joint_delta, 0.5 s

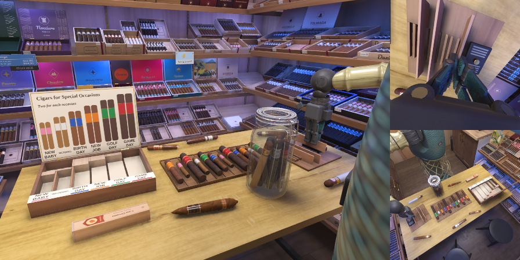R joints 102 97 65 106 84 78 -160, 511 -708 818, 0 0 -100, -18 -98 0, 4. Torso joints 635. Base. Camera 156 228 1189, 70 -62 -36, -66 -76 1

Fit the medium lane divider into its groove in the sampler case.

R496448552545517546596496 B500500500
